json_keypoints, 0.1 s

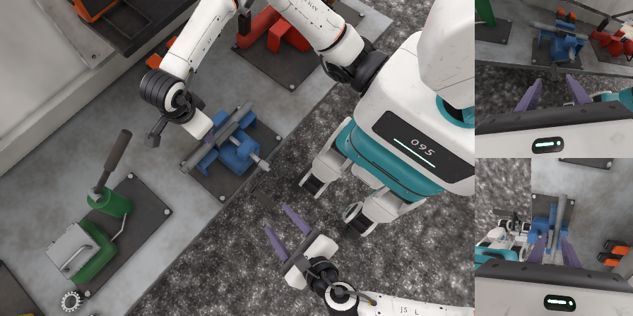R 402 -412 244, -19 0 -98, 0 -100 0, 36. L 428 -130 153, -27 -74 -62, -92 -1 40, 64. Camera 570 -111 944, -23 -25 -94, -67 74 -3
{"right": {"points": [424.6, -412.3, 361.6, 401.7, -384.2, 243.7, 401.5, -440.5, 243.8]}, "left": {"points": [460.3, -41.4, 227.3, 390.1, -130.1, 169.4, 466.8, -129.4, 135.8]}}

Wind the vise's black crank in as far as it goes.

{"right": {"points": [424.7, -412.3, 361.8, 401.9, -384.3, 244.0, 401.7, -440.6, 244.1]}, "left": {"points": [466.8, -25.0, 241.4, 396.0, -113.2, 183.5, 472.7, -112.7, 149.7]}}
